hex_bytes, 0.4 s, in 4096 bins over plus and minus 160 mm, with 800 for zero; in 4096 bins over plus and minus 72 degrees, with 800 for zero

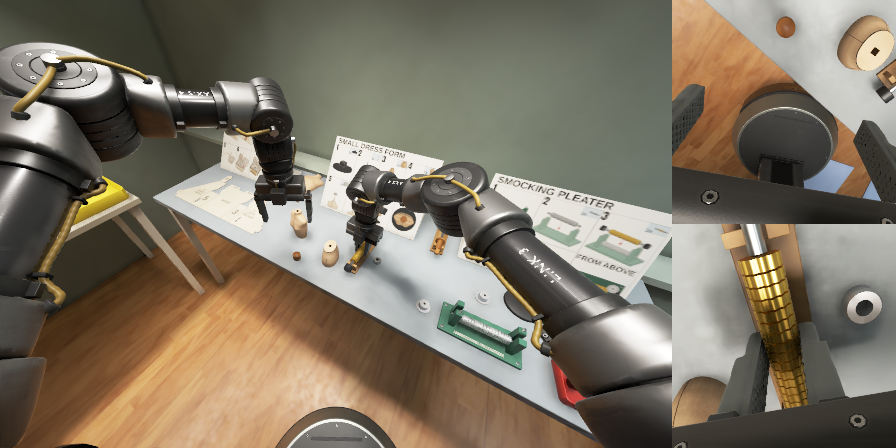R 91 606 502, 0 100 0, 83 0 -55, 23. L -132 410 454, 0 100 0, 100 0 -2, 110. Base. Camera 1399, 0 69 72, 100 0 0

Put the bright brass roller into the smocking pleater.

7F38564F07FC7FE715FFF800800800800800800000800800800
